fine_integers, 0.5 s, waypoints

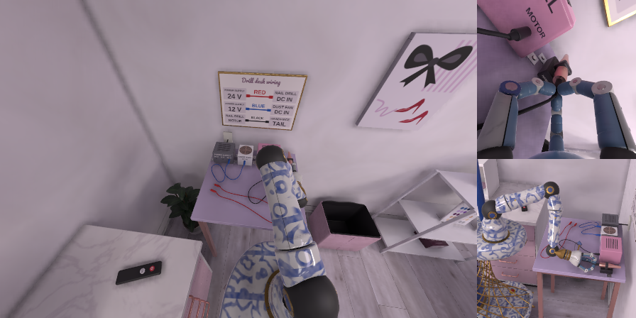R 647 -111 41, 97 -8 -24, 6 -87 50, 6, tips 0 -10 132, 9 5 133, -11 7 133. Base. Head 4 46. Camera 21 156 742, 70 4 -72, 6 -100 0
64662,-11087,4052,21605,5037,16499,646,0,-1033,13230,903,543,13259,-1100,657,13267,0,0,0,620,7992

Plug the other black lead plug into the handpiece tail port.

64591,-11091,4043,21569,5050,16499,2484,0,-1989,13291,1746,965,13270,-1751,976,13275,-7,0,-8,616,7992
